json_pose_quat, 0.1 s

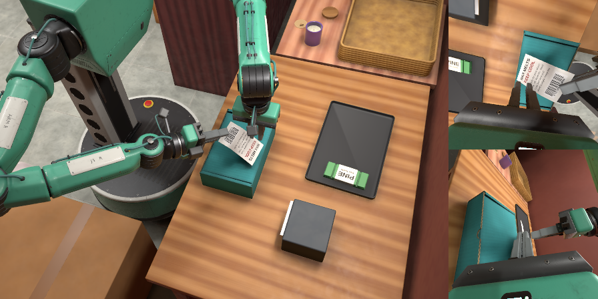R 562 -189 147, 61 75 -25, 34 4 94, 0. L 647 -159 152, 0 1 -100, -99 -14 0, 12. Base. Camera 928 -771 1103, -30 47 -83, 89 44 -7
{"right": {"position": [0.562, -0.189, 0.147], "rotation": [0.132, 0.351, 0.708, 0.598], "gripper": 0.000}, "left": {"position": [0.647, -0.159, 0.152], "rotation": [0.002, -0.756, 0.655, 0.002], "gripper": 0.012}, "base": [0.000, 0.000, 0.000]}

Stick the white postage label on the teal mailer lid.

{"right": {"position": [0.547, -0.178, 0.145], "rotation": [0.125, 0.352, 0.710, 0.596], "gripper": 0.003}}
